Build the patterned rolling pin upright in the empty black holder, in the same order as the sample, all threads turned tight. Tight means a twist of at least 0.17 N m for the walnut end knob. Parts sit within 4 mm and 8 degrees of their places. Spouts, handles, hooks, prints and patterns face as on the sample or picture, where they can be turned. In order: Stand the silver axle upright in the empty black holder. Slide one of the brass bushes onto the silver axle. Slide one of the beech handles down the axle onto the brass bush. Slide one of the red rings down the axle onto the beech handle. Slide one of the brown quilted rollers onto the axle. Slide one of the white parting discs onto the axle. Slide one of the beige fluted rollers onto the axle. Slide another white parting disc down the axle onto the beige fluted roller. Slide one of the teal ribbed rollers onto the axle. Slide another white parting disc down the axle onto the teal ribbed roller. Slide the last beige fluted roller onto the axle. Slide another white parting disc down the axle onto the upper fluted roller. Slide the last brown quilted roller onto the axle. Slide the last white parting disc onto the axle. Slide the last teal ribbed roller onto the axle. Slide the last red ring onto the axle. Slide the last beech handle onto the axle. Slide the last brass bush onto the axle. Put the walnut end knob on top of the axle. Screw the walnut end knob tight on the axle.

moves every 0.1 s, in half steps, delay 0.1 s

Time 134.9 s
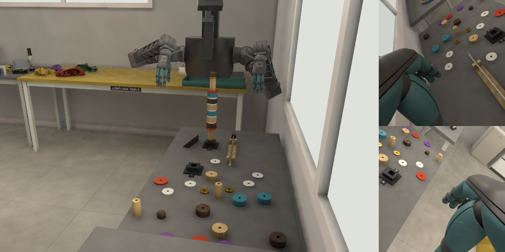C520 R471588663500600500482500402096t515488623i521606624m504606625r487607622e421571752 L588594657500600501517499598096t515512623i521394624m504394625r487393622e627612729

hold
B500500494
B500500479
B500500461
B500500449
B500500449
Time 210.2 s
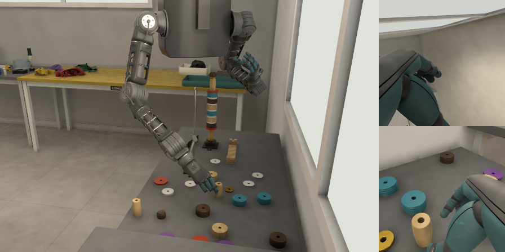C520 R525659519546586523544500410028t515517624i515577625m506544574r490540566e441588598 L561549623423437493468529590096t515512623i521394624m504394625r487393622e559570729

R515510506
R522516510
R526522513499500498500
R520524511
R514522508
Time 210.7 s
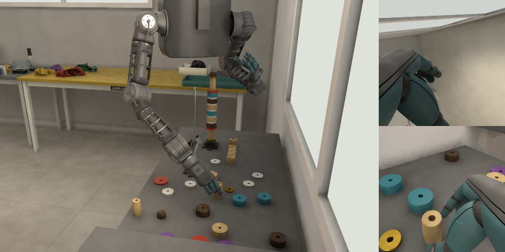C520 R530663522547585523544499410028t515517624i515577625m506544574r490540566e446589598 L561549623423437493468529590096t515512623i521394624m504394625r487393622e559570729

R507516504
R503512503
hold
hold
R501500498
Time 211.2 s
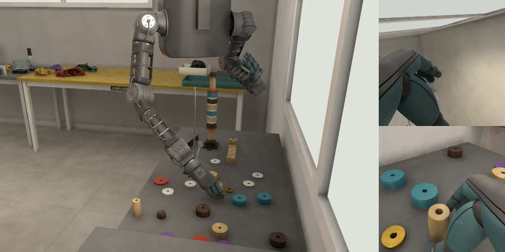C520 R531666522547585522544499410028t515517624i515577625m506544574r490540566e448589598 L561549623423437493468529590096t515512623i521394624m504394625r487393622e559570729

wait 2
Rt500505500i500496500
hold
Ri500496500
Rt500504500i500496500
Ri500496500
Rt500503500
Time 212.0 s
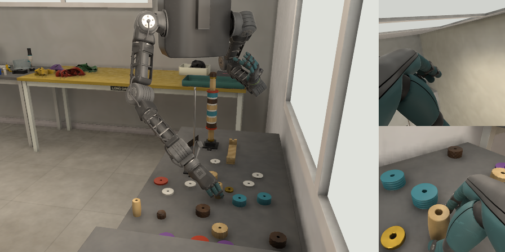C520 R531666522547585522544499410020t515522624i515571625m506544574r490540566e448589598 L561549623423437493468529590096t515512623i521394624m504394625r487393622e559570729

Rt500503500i500496500
Rt500503500
Rt500503500i500496500
Rt500501500i500499500
Rt500505499i500495499m500500499r500500498
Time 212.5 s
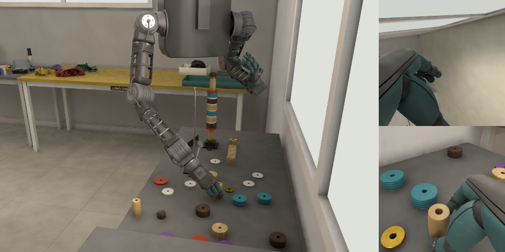C520 R531666522547585522544499410016t515525624i516568625m506544574r490540566e448589598 L561549623423437493468529590096t515512623i521394624m504394625r487393622e559570729

Rt501509498i501491498m500500497r500500497
Rt500511497i501490497
Rt500511497i501489497m500500497r500500497
Rm500500497r500500497
Rt501511498m500500497
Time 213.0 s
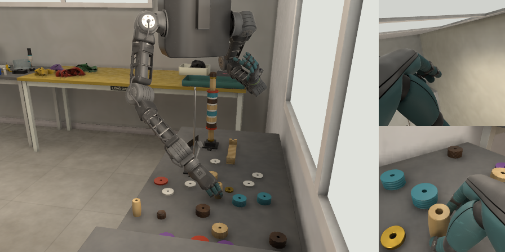C520 R531666522547585522544499410014t515526624i515567625m506544571r490540562e448589598 L561549623423437493468529590096t515512623i521394624m504394625r487393622e559570729

Rm500500497r500500497
R500496500
R499480502m500500497r500501497
R497458505500496500500
R491432510500488500500m500500497r500501498
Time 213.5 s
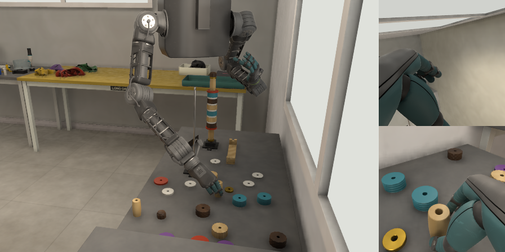C520 R531663522547585523545499411014t515526624i515567625m507544567r490541559e447589598 L561549623423437493468529590096t515512623i521394624m504394625r487393622e559570729

R487412517500482500500
R483406524500476500500m500501497r500501498
R482408530502472501500
R479410534502468501500
R478410536500468500500
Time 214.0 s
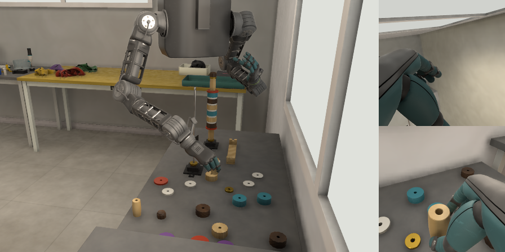C520 R526638530540586533564500423014t515526624i515566625m507545563r490542556e430586598 L561549623423437493468529590096t515512623i521394624m504394625r487393622e559570729

R478412537501468498500
R478412537502470499500
R476410537502472501500
R476410537500474500500
R477412539500476500500
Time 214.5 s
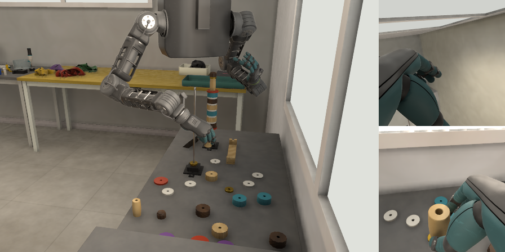C520 R520614541530586542582500443014t515526624i515566625m507545563r490542556e419579594 L561549623423437493468529590096t515512623i521394624m504394625r487393622e559570729

R478412537502476499500
R476412537502476499500
R476412537502478501500
R476412537502478501500
R478412537500476500500
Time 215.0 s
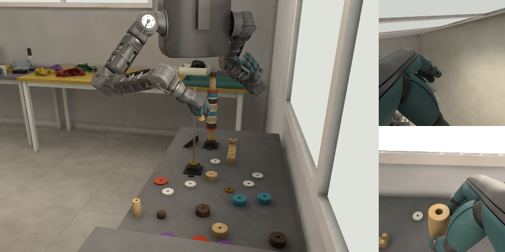C520 R513590552520586548592500461014t515526624i515566625m507545563r490542556e412572590 L561549623423437493468529590096t515512623i521394624m504394625r487393622e559570729

R479412540500476500500
R478414544502476501500
R480420551502478501500t500511498r500501500
R486430552502480501500
R494456546502486501500
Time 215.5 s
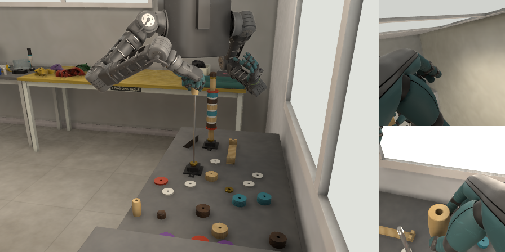C520 R507568565509586551598501481014t515526624i515566625m507545563r490543556e409566585 L561549623423437493468529590096t515512623i521394624m504394625r487393622e559570729

R499480533
R501494519
R500498506501500498500
hold
hold
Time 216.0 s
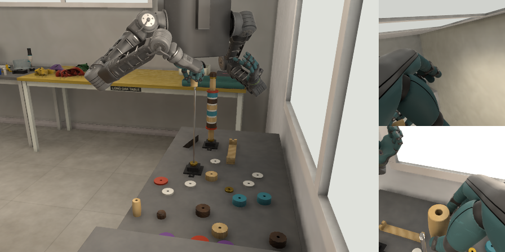C520 R507565570509585551599500484014t515526625i515566625m507545563r490543556e409565585 L561549623423437493468529590096t515512623i521394624m504394625r487393622e559570729

R500500500
R501500504
R502500509
R501500511501500502500
R501500511
R501500511
